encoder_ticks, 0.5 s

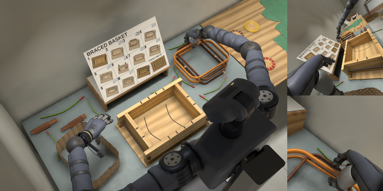R joints 76 42 -108 43 104 -27 0, 702 -442 836, 0 0 -100, 100 -1 0, 34, tips 15 23 124, 24 72 125, 7 71 125, -10 40 66, -21 39 60. L joints 63 90 -72 110 137 -48 -68, 440 315 1026, 13 -28 -95, -40 86 -31, 96, tips 15 12 123, 21 -106 124, 4 -106 125, -13 -107 122, -28 -104 102. Torso joints 730. Base. Camera -187 555 2410, 42 -30 -86, -59 -81 0
2916,2531,817,2541,3229,1739,2048,34,15,23,124,24,72,125,7,71,125,-10,40,66,-21,39,60,2760,3068,1230,3299,3607,1499,1273,96,15,12,123,21,-106,124,4,-106,125,-13,-107,122,-28,-104,102,730,0,0,2048

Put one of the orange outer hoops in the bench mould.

2916,2531,817,2542,3228,1739,2048,17,15,31,124,24,62,125,7,62,125,-10,40,66,-21,39,59,2760,3068,1230,3299,3607,1498,1273,96,15,12,123,21,-106,124,4,-106,125,-13,-107,122,-28,-104,102,730,0,0,2048
